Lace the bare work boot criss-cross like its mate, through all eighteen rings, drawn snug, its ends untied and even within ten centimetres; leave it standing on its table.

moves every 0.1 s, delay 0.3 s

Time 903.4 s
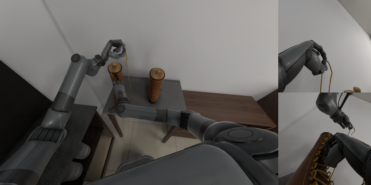C549 R463620371482534592491406533000t516540607i524551609m506545564r487542557e561609297 L482559378596517521497584445000t516462609i524450608m506456565r487458558e412596274

R500501500498495502500
R499501499497494502500
R498501499497493502500
R498500499497493503500t502506497
R498500498497493503500
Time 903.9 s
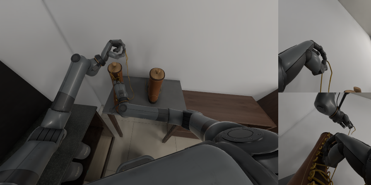C549 R463620370476536590491407535000t516540607i524550609m506545563r486543556e563609297 L482559378596517521497584445000t516462609i524450608m506456565r487458558e412596274

R497500498497494502500
R498500498498495502500
R498499498498495502500t502505498i500495497
R498500498498496501500t502506497i499494496
hold
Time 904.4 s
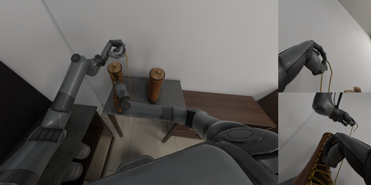C549 R461620369464540584491408539000t516540607i524550609m506545563r486543556e567607297 L482559378596518521497584445000t516462609i524450608m506456565r487458558e412596274

Rt502505498i500495497
hold
hold
Rt502506497i499494496
hold
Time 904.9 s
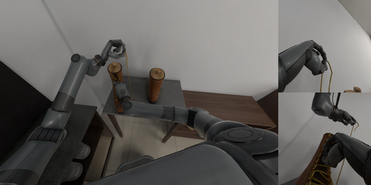C549 R461620369460541582491409540000t516540607i524550609m506545563r486543556e569606298 L482559378596518521497584445000t516462609i524450608m506456565r487458558e412596274

hold
hold
hold
hold
hold
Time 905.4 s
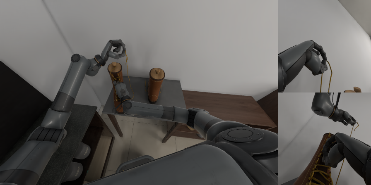C549 R461620369460541582491409540000t516540607i524550609m506545563r486543556e569606298 L482559378596518521497584445000t516462609i524450608m506456565r487458558e412596274

hold
hold
hold
R499500500
R499499500t502503498i500498497m500499503r500498503
R499498498t501498499i500504499m500500506r500497506 L501498500
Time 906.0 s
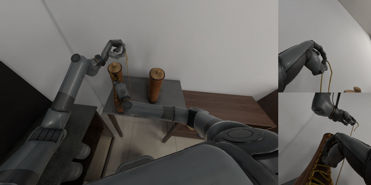C549 R461620369460541582491409540000t516540607i524550609m506545563r486543556e569606298 L482559378596518521497584445000t516462609i524450608m506456565r487458558e412596274

R500497497t502495500i501508500m500498509r500497510 L504495501
R501498496499501498500t502494501i501508501m500499508 L511485503
R502499494497502495500t501496501m500500505 L519475505
R503500492495504492500i500502500m500501503 L527466507
R504501490494506489500 L532461509
R503501490493506489500t499500500m500500501 L532457509e503467523
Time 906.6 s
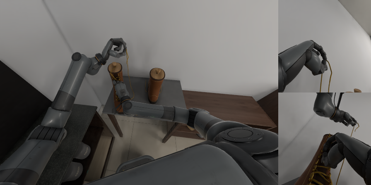C549 R461619367461542582490409541000t518536607i525557609m506543572r487540565e570606298 L484556378596517521497583445000t516462609i524450608m506456565r487458558e413595275

R502501493494505491500 L530455509500499501500e502462522
R501500496497503495500 L526454508e503460520
R500500498499501498500 L524452507
L522450506
L521450506
